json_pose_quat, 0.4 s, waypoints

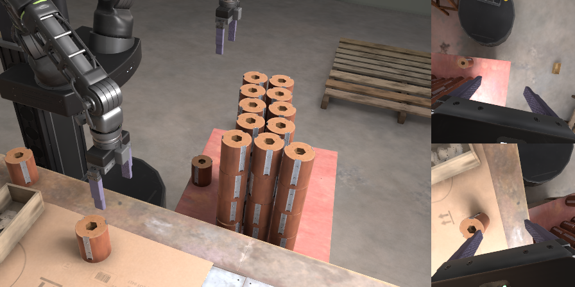R 441 -458 346, 0 0 -100, 0 100 0, 110. L 449 279 423, 0 0 -100, 0 100 0, 110. Camera 938 -1107 1101, -27 74 -61, 93 37 4
{"right": {"position": [0.441, -0.458, 0.346], "rotation": [0.001, 0.000, -1.000, 0.001], "gripper": 0.110}, "left": {"position": [0.449, 0.279, 0.423], "rotation": [0.001, 0.000, -1.000, -0.001], "gripper": 0.110}}

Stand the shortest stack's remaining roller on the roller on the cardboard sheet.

{"right": {"position": [0.454, -0.314, 0.318], "rotation": [0.001, 0.000, -1.000, -0.001]}, "left": {"rotation": [0.001, 0.000, -1.000, 0.000]}}
